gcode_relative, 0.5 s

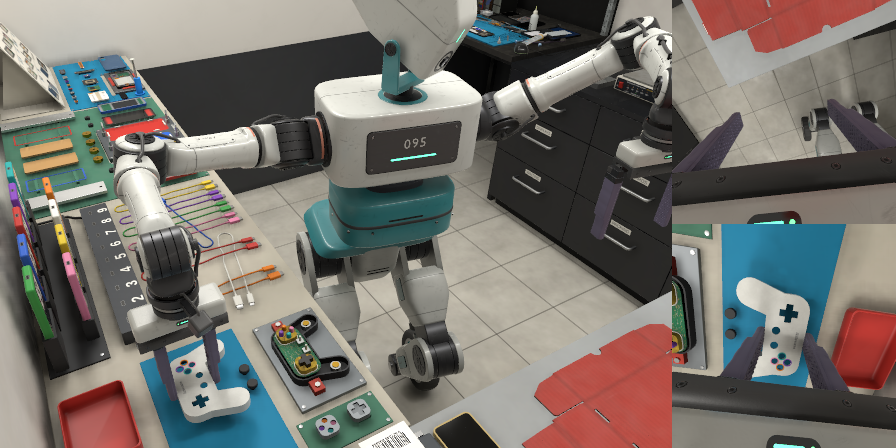R 461 -493 54, 0 0 -100, 22 -98 0, 57. L 429 313 175, 0 0 -100, 0 -100 0, 128. Base. Camera 1082 -444 766, -78 23 -57, 28 96 0

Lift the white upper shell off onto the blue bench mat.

T1 G91 G1 X0.2 Y0.0 Z-32.9 A0.0 B0.0 C0.0 S47.0
